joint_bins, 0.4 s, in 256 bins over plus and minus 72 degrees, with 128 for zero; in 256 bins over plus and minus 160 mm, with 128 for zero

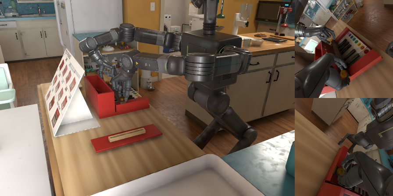R joints 105 39 -106 70 126 -107 -145, 480 -259 954, 10 13 -99, -99 10 -9, 31, tips 15 23 125, 23 70 126, 6 69 125, -10 40 66, -22 39 59. L joints 102 23 -99 92 105 -53 -28, 475 -23 952, 13 9 -99, 1 100 10, 31, tips 15 -23 124, 24 -69 125, 6 -70 125, -10 -40 66, -21 -39 59. Torso joints 261. Base. Camera 835 928 1416, -41 -81 -42, -89 45 1

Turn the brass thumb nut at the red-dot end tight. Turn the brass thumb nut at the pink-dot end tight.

128 128 128 128 128 128 129 53 128 133 128 128 123 128 128 124 128 128 128 128 128 128 128 128 128 128 127 128 128 127 61 128 124 128 130 134 128 128 131 128 128 128 128 128 128 128 128 128 128 128
